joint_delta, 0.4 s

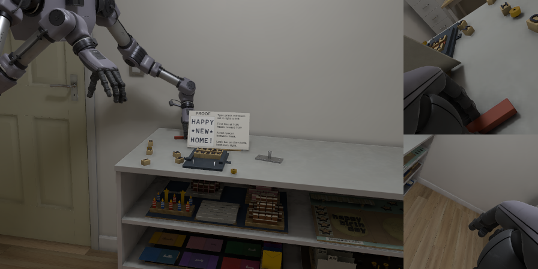R joints 12 36 131 -147 99 -157, 430 -247 345, 0 0 -100, 100 0 0, 96, tips 15 -12 123, 26 105 124, 5 106 125, -16 106 122, -40 102 103. L joints -10 49 64 98 -60 -95, 289 552 16, 0 1 -100, -60 80 1, 15, tips 15 -30 125, 22 -60 126, 5 -60 126, -11 -40 66, -27 -38 59. Torso joints 783. Base. Camera 1185 -1204 558, -40 88 -26, 90 43 4

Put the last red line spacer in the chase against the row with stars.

L284637748607593505485t502484496i500505498m500508497r500500497l500500497 B500500500
